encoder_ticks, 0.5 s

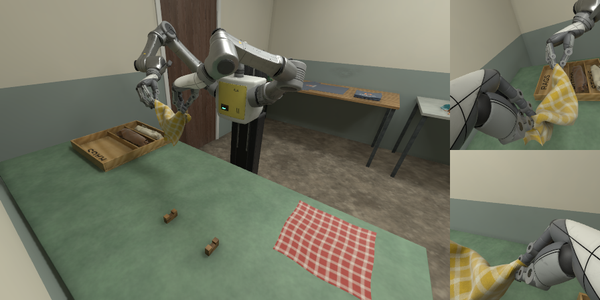R joints 138 52 -139 98 -33 4 -143, 685 -12 1141, 14 58 -80, 98 2 19, 0, tips 18 47 134, 26 57 137, 5 50 134, -12 52 131. L joints 106 64 -78 68 143 -72 -22, 708 208 1182, -15 -30 -94, -55 82 -17, 0, tips 19 -50 131, 26 -61 137, 6 -49 132, -12 -51 132. Torso joints 604. Base. Camera 1189 745 1410, -70 -51 -50, -61 80 3
3622,2645,465,3163,1673,2088,417,0,18,47,134,26,57,137,5,50,134,-12,52,131,3258,2771,1155,2820,3671,1232,1793,0,19,-50,131,26,-61,137,6,-49,132,-12,-51,132,604,0,0,2048

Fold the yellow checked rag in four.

3727,2573,440,3084,1496,2235,568,0,22,77,119,20,35,126,5,43,130,-12,52,131,3222,2810,1135,2880,3698,1302,1857,0,21,-71,120,21,-40,128,6,-48,131,-12,-51,132,604,0,0,2048
